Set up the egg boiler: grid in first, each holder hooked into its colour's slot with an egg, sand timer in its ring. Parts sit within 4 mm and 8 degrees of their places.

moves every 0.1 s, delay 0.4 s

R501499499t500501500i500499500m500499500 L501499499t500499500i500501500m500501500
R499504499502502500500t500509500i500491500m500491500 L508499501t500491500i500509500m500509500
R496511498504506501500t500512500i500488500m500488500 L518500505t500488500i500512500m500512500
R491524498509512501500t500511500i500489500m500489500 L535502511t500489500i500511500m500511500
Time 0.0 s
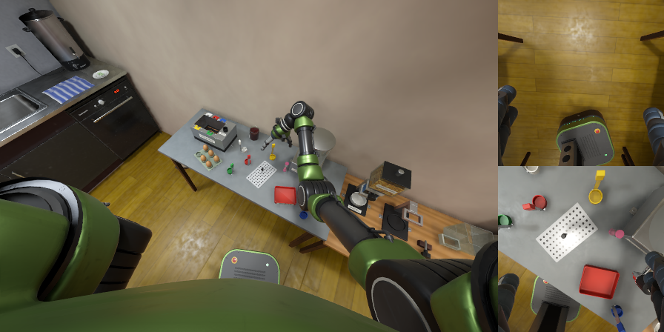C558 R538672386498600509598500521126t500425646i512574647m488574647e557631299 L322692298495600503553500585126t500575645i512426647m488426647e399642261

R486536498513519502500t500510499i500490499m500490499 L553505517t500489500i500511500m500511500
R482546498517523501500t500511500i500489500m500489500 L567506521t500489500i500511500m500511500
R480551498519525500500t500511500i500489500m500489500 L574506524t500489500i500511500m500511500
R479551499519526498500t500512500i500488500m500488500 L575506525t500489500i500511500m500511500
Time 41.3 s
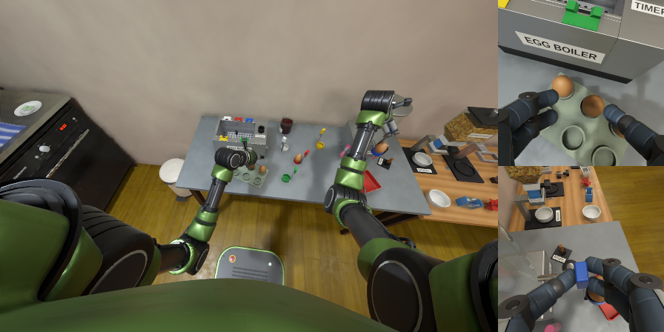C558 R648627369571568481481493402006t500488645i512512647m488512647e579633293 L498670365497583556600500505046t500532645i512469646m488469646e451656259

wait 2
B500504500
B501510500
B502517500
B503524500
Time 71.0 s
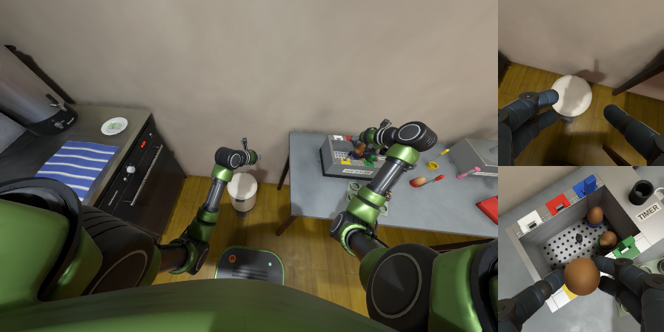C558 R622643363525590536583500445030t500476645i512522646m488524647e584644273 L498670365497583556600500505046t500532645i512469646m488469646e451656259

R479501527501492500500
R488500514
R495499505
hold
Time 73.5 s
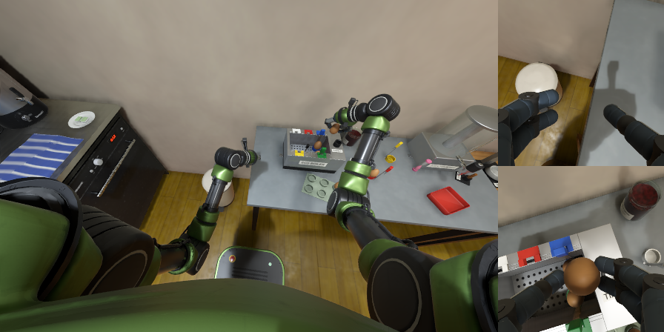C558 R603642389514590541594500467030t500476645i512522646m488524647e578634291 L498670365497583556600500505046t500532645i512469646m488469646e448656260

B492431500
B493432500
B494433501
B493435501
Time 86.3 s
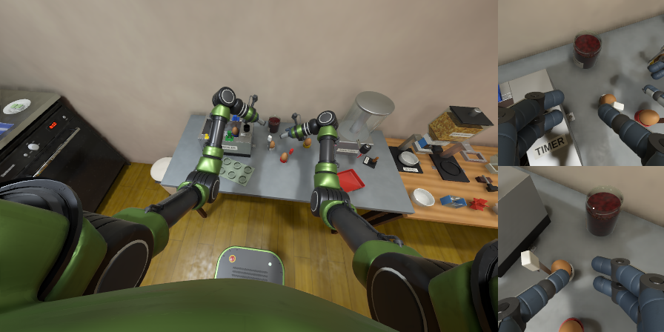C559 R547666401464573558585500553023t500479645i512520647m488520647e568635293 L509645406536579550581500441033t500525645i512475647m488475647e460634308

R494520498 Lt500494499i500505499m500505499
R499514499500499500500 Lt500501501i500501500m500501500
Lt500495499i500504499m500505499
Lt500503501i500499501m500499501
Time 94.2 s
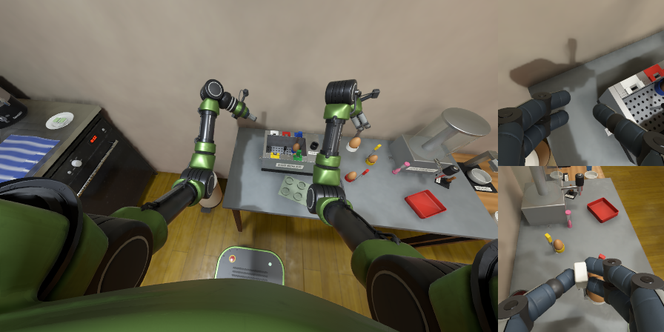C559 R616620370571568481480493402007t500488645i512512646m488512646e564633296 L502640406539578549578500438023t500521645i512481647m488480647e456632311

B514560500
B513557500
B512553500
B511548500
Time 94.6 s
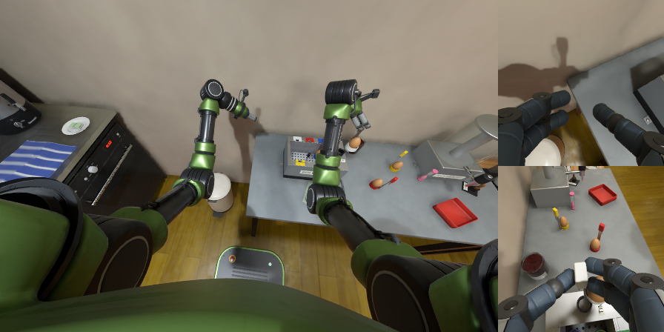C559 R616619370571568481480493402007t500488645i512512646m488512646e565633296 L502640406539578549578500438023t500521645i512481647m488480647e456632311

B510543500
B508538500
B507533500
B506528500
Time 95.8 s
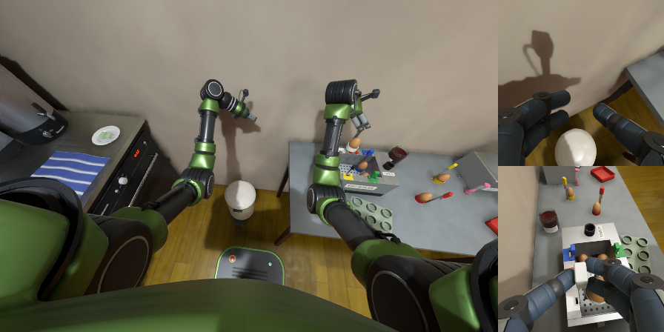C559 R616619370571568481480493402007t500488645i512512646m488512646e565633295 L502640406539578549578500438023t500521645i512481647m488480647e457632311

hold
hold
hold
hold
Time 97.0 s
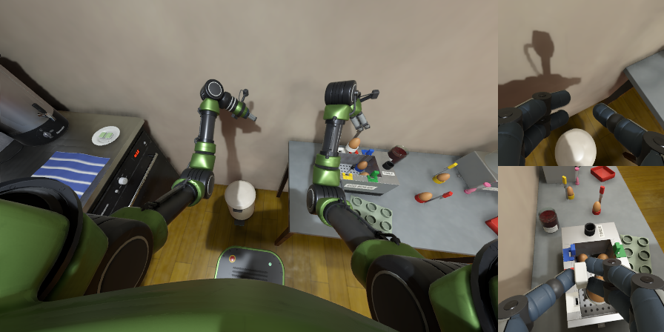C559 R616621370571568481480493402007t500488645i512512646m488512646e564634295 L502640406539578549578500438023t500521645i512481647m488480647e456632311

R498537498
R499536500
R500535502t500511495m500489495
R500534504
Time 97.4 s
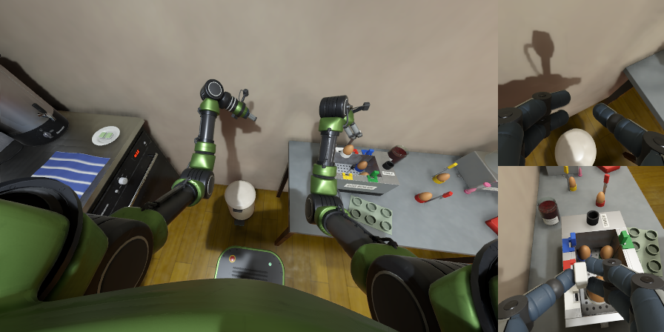C559 R615633370571568484483495402007t500488645i512512646m488512646e563639289 L502640406539578549578500438023t500521645i512481647m488480647e456632311

R501532504
R500529503
R500524501
R500519500
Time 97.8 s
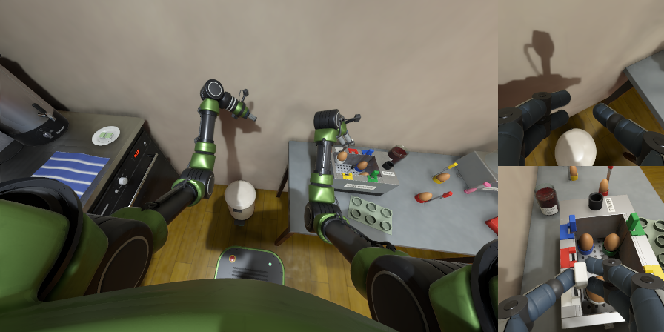C559 R615647371571568485484496401007t500488645i512512646m488511646e562643283 L502640406539578549578500438023t500521645i512481647m488480647e456632311

R500516499
R499514498
R499509498
hold
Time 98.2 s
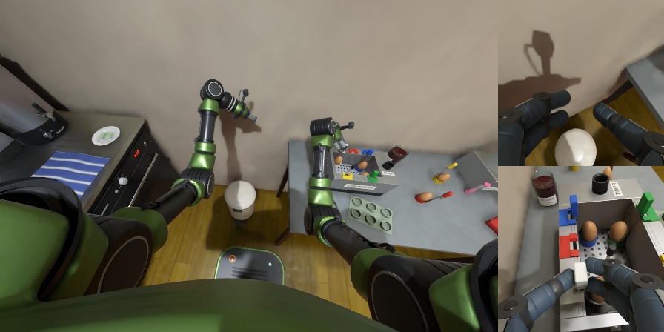C559 R615657372571568485484496401007t500488644i512512646m488511646e562644281 L502640406539578549578500438023t500521645i512481647m488480647e456632311

hold
R501500499
Rt500509497i500492497m500492497
Rt500503499i500497499m500497499
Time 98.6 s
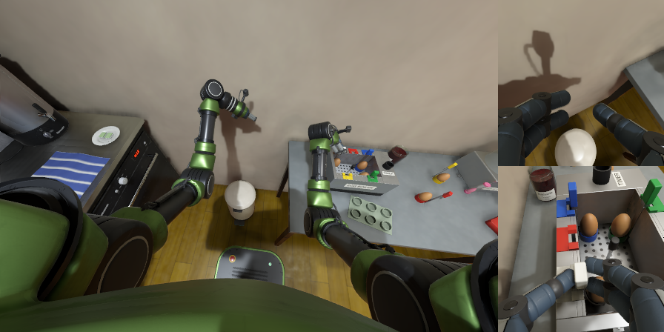C559 R615662372572568485484496401007t500488644i512512646m488511646e562645279 L502640406539578549578500438023t500521645i512481647m488480647e456632311

Rt500499500i500501500m500501500
Rt500498500i500502500m500502500
Rt500497500i500503500m500503500
Rt500496500i500504500m500504500
Rt500494500i500506500m500506500
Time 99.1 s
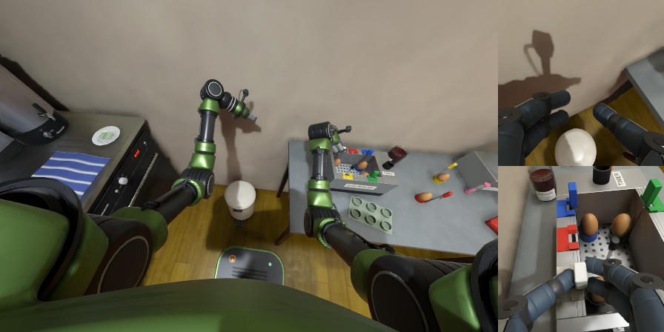C559 R615662372572568485484496401008t500487645i512512646m488512646e562645280 L502640406539578549578500438023t500521645i512481647m488480647e456632311

hold
hold
hold
R500498499t500499501 L501499499
R500490499 L508501497500501500500
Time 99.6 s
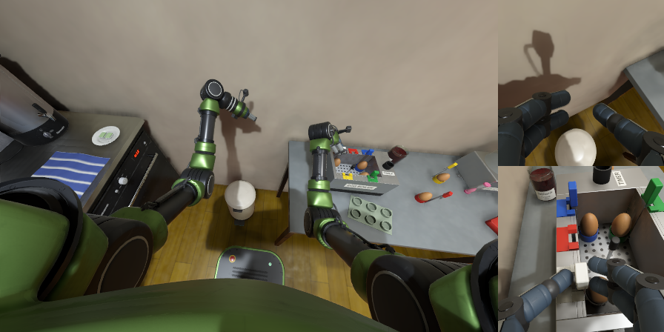C559 R615662372571568485484496401017t500482645i512517646m488516646e562645279 L502640406539578549578500438023t500521645i512481647m488480647e456632311

R498481498500499501500t500495500i500505500m500505500 L519503495501502499500
R489474494500495503500t500494500i500506500m500506500 L535507492502504499500
R478472489501491505500 L548510490502506498500
R464468482501486508500 L556512489502507498500
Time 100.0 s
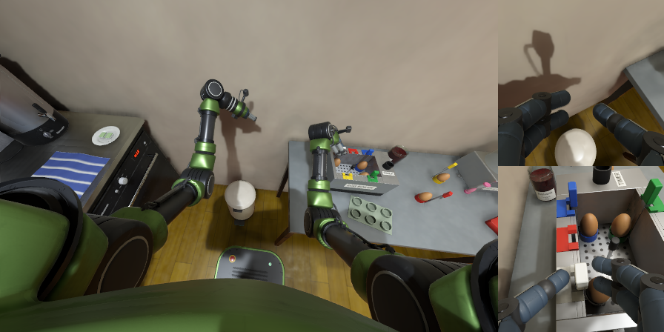C559 R615662372571568485484496401023t500479645i512520646m488520646e562645279 L502640406539578549578500438023t500521645i512481647m488480647e456632311

R453463478501482511500 L556512489502507498500
R445459475500479513500m500501500 L547510490502506498500
R443458475500478514500 L534507492501504499500
R445460476499479513500 L519503495501502499500
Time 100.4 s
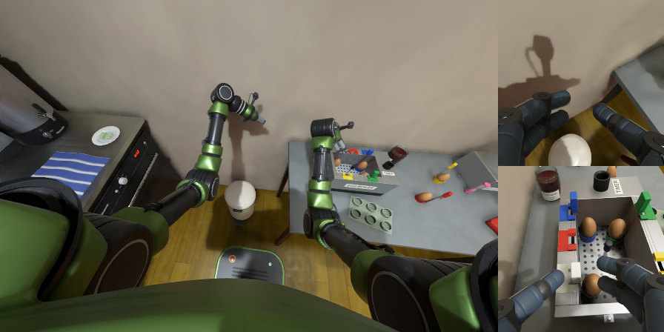C559 R610653370569571491491496400034t500474645i512525646m488525646e562645278 L515643403543577548575500434023t500521645i512481647m488480647e460633310

R451463478498481512500
R461471482498485509500
R472479487498490507500
R484488493498495504500
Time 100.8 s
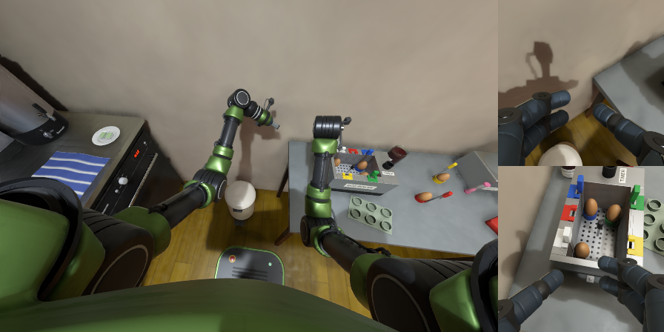C559 R591639362558581508517498401035t500473645i512526646m488526646e559648274 L531647401547575546570500429023t500521645i512481647m488480647e466632309

hold
hold
hold
hold
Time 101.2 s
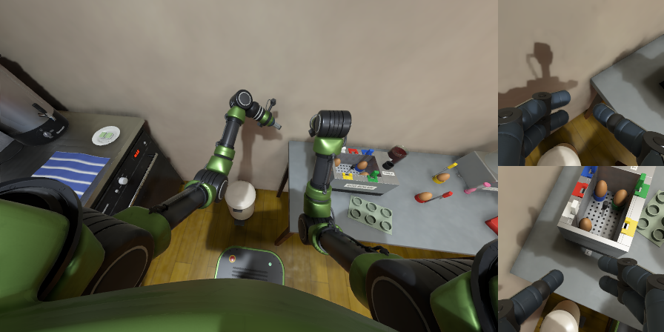C559 R578630357547587516534499406035t500473645i512526646m488526647e557647276 L532647400547575547570500429023t500521645i512481647m488480647e467632309

hold
R499500499
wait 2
B500499500
B500495500
B499490500
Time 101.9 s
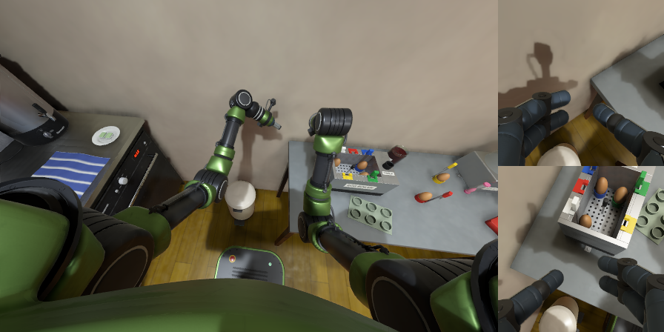C559 R577629357546588515535498406035t500473645i512526646m488526647e557647277 L532647400547575547570500429023t500521645i512481647m488480647e467632309

B499485500
B499480500
B498475500
B498470499
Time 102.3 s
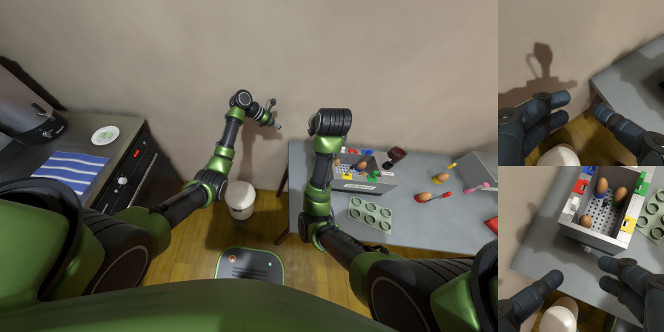C559 R577629357546587515535498406035t500473645i512526646m488526647e557647277 L532647400548575547570500429023t500521645i512481647m488480647e468632309

R501499498 B498466499
B498462500
B497457500
B497453499
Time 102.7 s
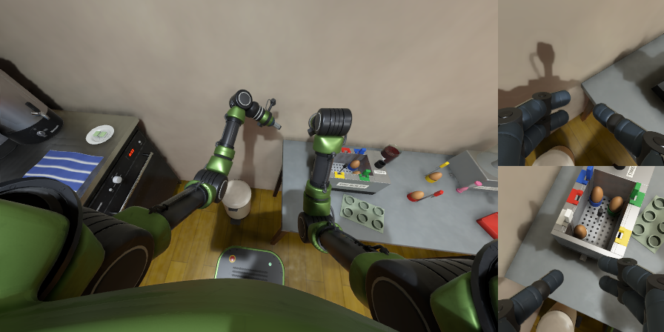C559 R577629357546588515535498406035t500473645i512526646m488526647e556647277 L532647400548575546570500429023t500521645i512481647m488480647e466632309

B497450499
B496446500
B496442500
B496440499
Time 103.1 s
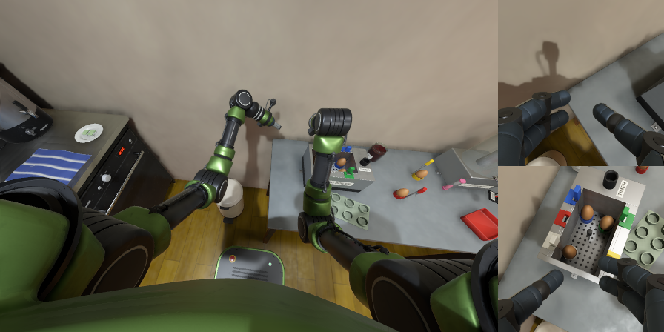C559 R577629356546587515535498406035t500473645i512526646m488526647e555647277 L532647400548575546570500429023t500521645i512481647m488480647e465632309

B496438499
B496435499
B496432499
B495431499
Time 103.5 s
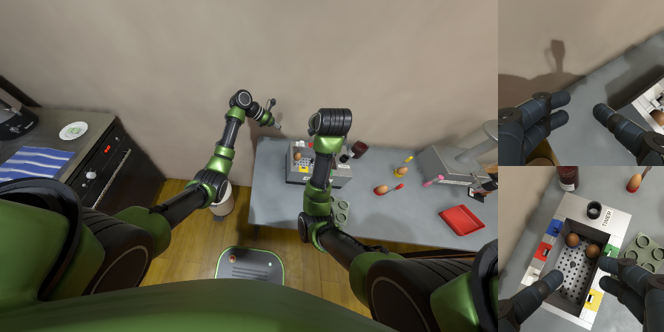C559 R577629357546588515535498406035t500473645i512526646m488526647e554647277 L532647400547575547570500429023t500521645i512481647m488480647e464632309

B495430499
B495429499
B496429500
B496429500
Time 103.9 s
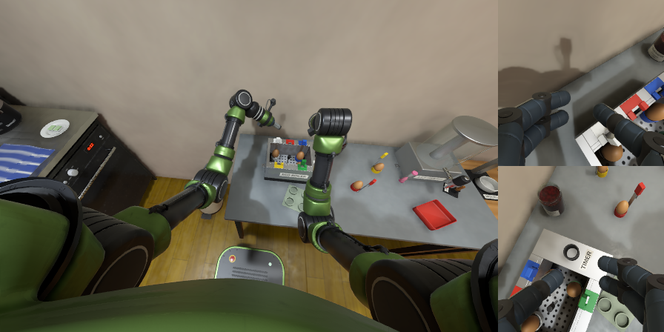C559 R577629356546588515535498406035t500473645i512526646m488526647e553647277 L532647400547575547570500429023t500521645i512481647m488480647e464632309

B495429499
B495429499
B496430499
B496431499
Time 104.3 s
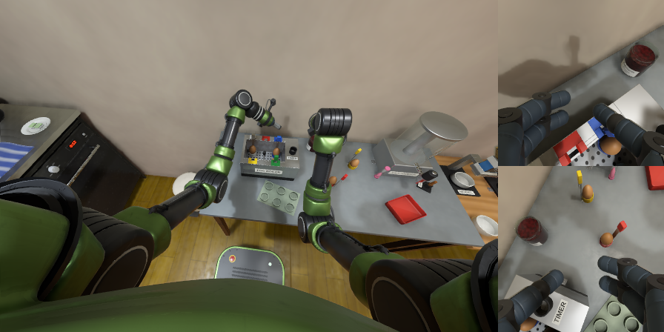C558 R577629357546588515535498406035t500473645i512526646m488526647e553647278 L532647401547575547570500429023t500521645i512481647m488480647e463632310

B495433499
B495435500
B496437500
B497440499
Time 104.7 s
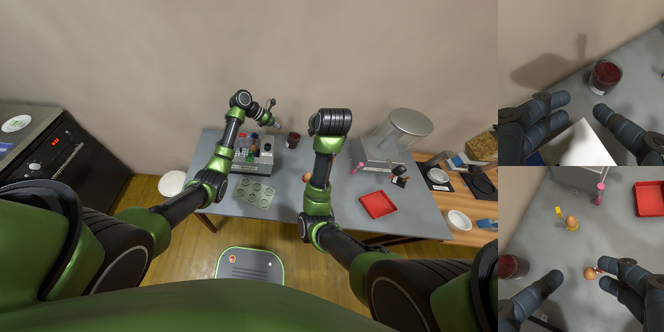C558 R577629357546588515535498406035t500473645i512526646m488526647e553647278 L532647401547575547570500429023t500521645i512481647m488480647e463632310

B496443499
B496446499
B497449500
B497453500
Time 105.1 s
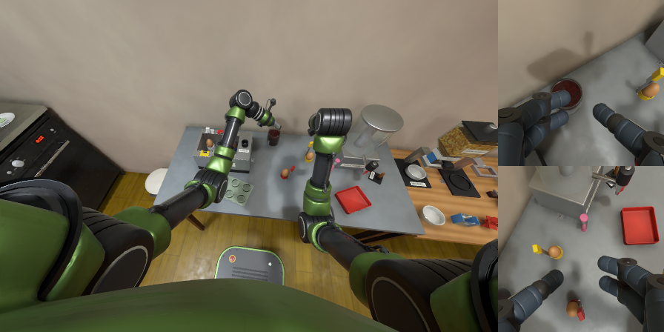C558 R577629357546588515535498406035t500473645i512526646m488526647e553647278 L532647401547575547570500429023t500521645i512481647m488480647e464632310

B497458499
B497462499
B498466500
B498470500
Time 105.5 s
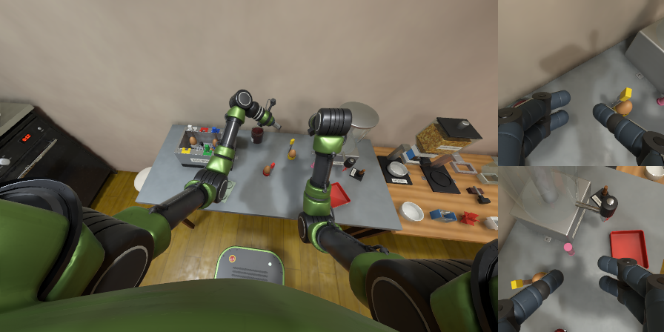C558 R576629357546588515535498406035t500473645i512526646m488526647e554647278 L532647401547575547570500429023t500521645i512481647m488480647e464632310

B499476500
B499481500
B499485500
B499490500
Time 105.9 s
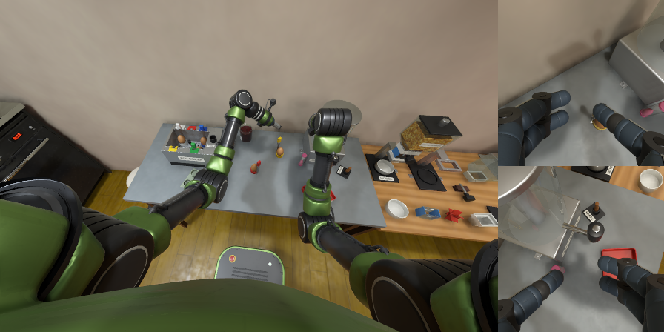C558 R576629357546588515535498406035t500473645i512526646m488526647e555647277 L532647401547575547570500429023t500521645i512481647m488480647e465632309

B500495500
hold
hold
hold
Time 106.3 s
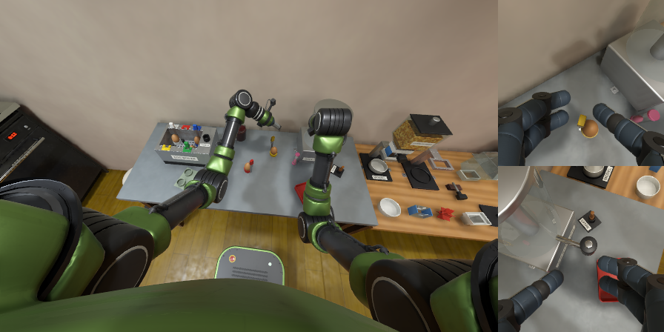C559 R576629357546588515535498406035t500473645i512526646m488526647e556647277 L532647400547575547570500429023t500521645i512481647m488480647e466632309

hold
hold
R498508502500499501500 L500507498501503499500
R495519508500497502500 L500517498502506498500
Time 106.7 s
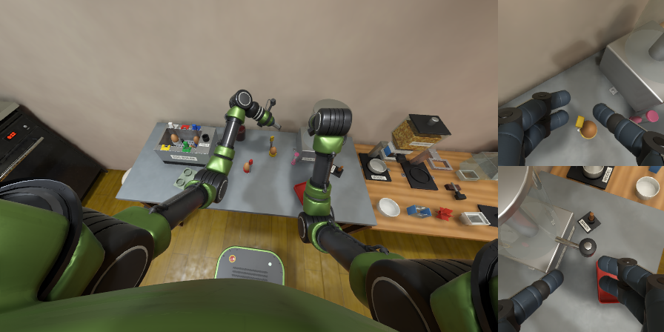C559 R577629357546588515535498406035t500473645i512526646m488526647e557647277 L532647400547575547570500429023t500521645i512481647m488480647e467632309

R490535515499495503500 L499532498503512496500
R486547521499493504500 L499543497504515495500
R483558525499491505500 L499548497504515495500
R483563527499490505500 L499547497503512496500
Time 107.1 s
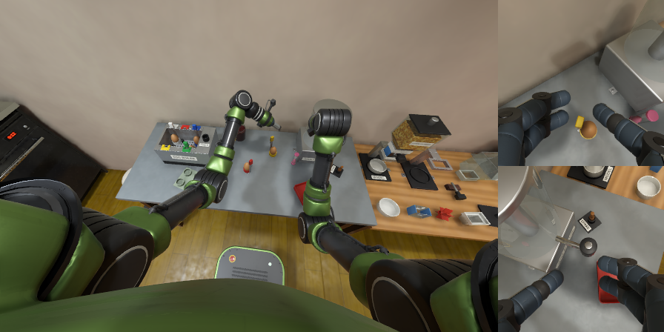C558 R576631357545588515535498406035t500473645i512526646m488526647e557647277 L532648400549574546569500427023t500521645i512481647m488480647e467632309

R483565528499490506500 L500538498
R483564527499490506500 L500528498501503499500
R485560523499491505500 L500516498
R488553518499493504500
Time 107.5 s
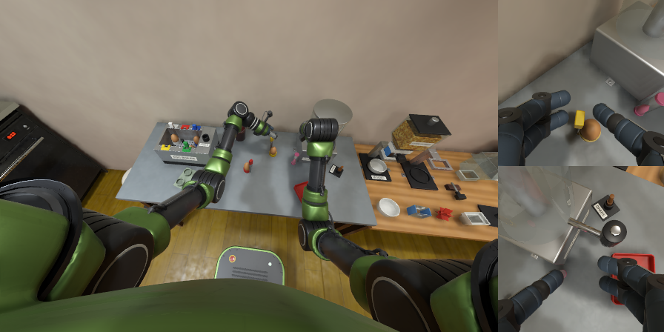C559 R572645364540590517542498409035t500473645i512526646m488526647e557649271 L532661400559570541557500418023t500521645i512481647m488480647e465633309

R493542510
R497531504
R499518500
hold
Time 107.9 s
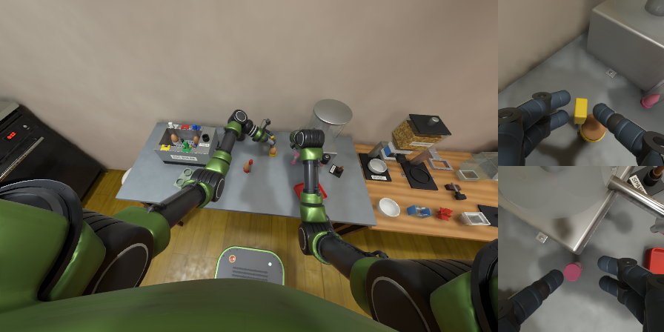C559 R566671375532593519553499415035t500473645i512526646m488526647e557650268 L532673399563568538552500414023t500521645i512481647m488480647e464632310

hold
hold
hold
R500499500 L499499500
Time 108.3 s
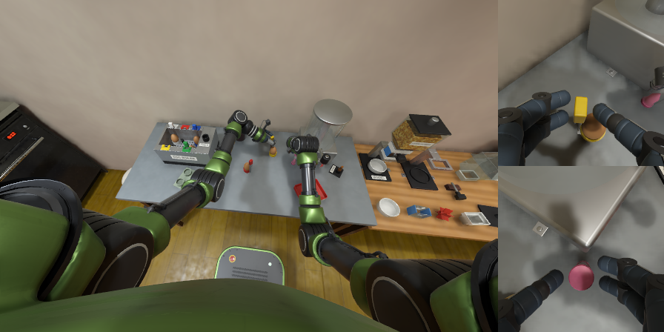C559 R564681377530593520555500417035t500473645i512526646m488526647e557651267 L532673399563568538552500415023t500521645i512481647m488480647e465632309

Rt500504500i500496500m500496500 L498499500t500496500i500504500m500505500
R500498500t500505500i500495500m500495500 Li500505500
Lt500496500i500505500m500505500
Rt500505500i500495500m500495500 Lt500496500i500505500m500506500
Rt500505500i500495500m500495500 Lt500496500i500505500m500505500
Rt500505500i500495500m500495500 Lt500496500i500505500m500506500
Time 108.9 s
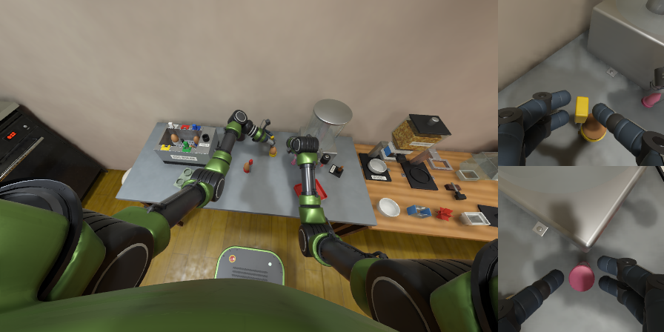C559 R565681377530593520555500417032t500475645i512524646m488524647e557651267 L532673400563568538552500415020t500519645i512482647m488482647e464632310

Rt500505500i500495500m500495500 Lt500495500i500505500m500506500
Rt500502500i500495500m500495500 Lt500498499i500502499m500503499
Rt500502499i500499499m500498499 Lt500492497i500506497m500506497
Rt500508497i500495498m500495498 L500500499t500487494i500509495m500510495
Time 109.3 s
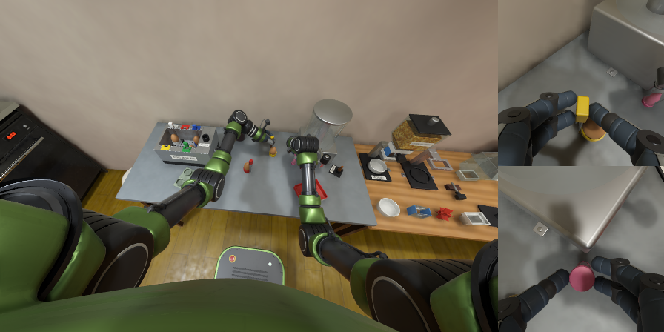C559 R565681377530593520555500417021t500481645i512518646m488519647e557651267 L532673400563568538552500415010t500515645i512488647m488488647e464632310

Rt500513494i500492496m500492496 Lt500486494i500510496m500511495
Rt500514494i500490496m500490496 Lt500486494i500511496m500511495
R499498499 L500497499
R499492499i500489496m500489496 L500489499
R497484499500499500500 L498478499
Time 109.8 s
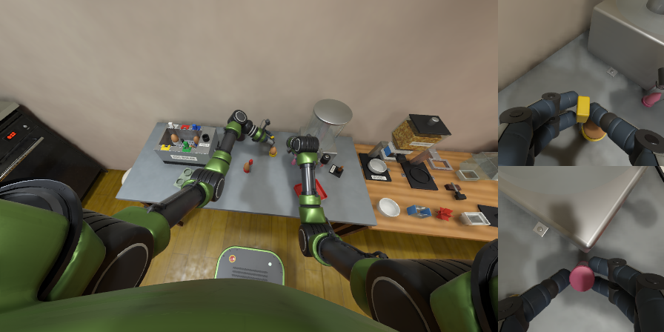C559 R565681377530593520555500417016t500483645i512516646m488516647e557651267 L532673400563568538552500415007t500514645i512489646m488489647e464632310

R489480501500496500500t500512496 L493463498500497500500
R478478502500493500500 L485452496500493500500
R464476504500488500500 L471451494500485500500
R454473505500485500500 L456455492500477500500
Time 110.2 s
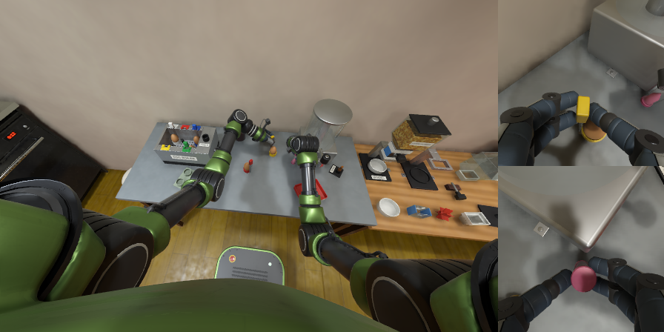C559 R564680377530593520555500417015t500484644i512516646m488516646e557651267 L532671400563568538552500415007t500513645i512490647m488490647e464632310

R450473505500484500500 L442461490500469499500
R452474505500485500500 L434464489500465499500
R462480504500488500500 L430467489500462499500
R473485503500491500500 L429468489500461500500
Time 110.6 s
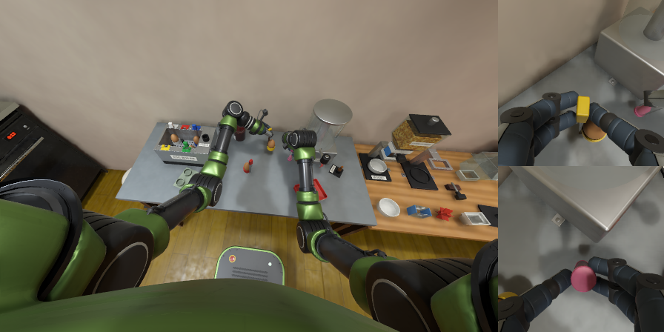C559 R555672378528593523564500423015t500484645i512516646m488516646e555650270 L525656399557568545562500421007t500513645i512490647m488490647e462635306

R486492501 L430470489500461500500
R494496500500497501500 L430472490500461500500
L430475490500461500500
L429477491501460500500
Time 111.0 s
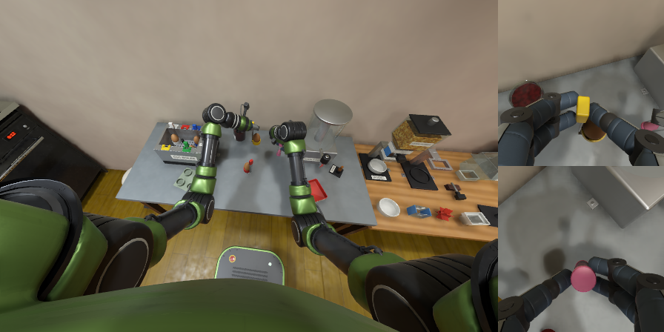C559 R540664381524593527576500435015t500484645i512516646m488516646e552647275 L502644396533568565589500455007t500513645i512490647m488490647e456645294

L428479491501460500500
L428481492501460500500
L429483492500460501500
L429485493500460501500
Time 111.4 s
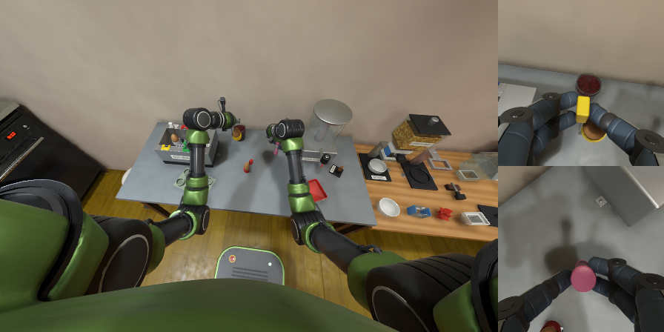C559 R537663381522593528578500438015t500484645i512516646m488516646e550646277 L475634393500569573600499501007t500513645i512490647m488490647e451649285

L429487493500460501500
L428488493500461501500
L428490493500461501500
L428492494500461501500
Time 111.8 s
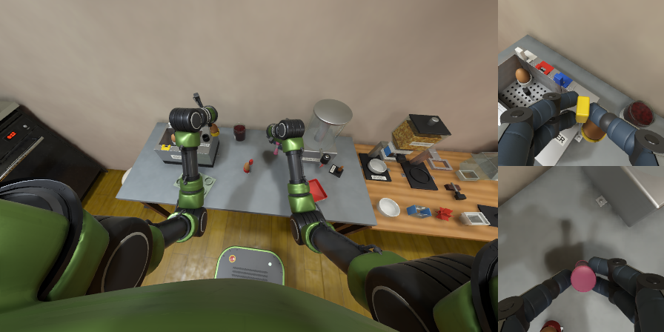C558 R537663381522593528578500438015t500484645i512516646m488516646e551646277 L449628390466568564588499548007t500513645i512490647m488490647e449650283

L431495494500462501500
L437499495500466501500
L450509496500472501500
L463520497500480501500
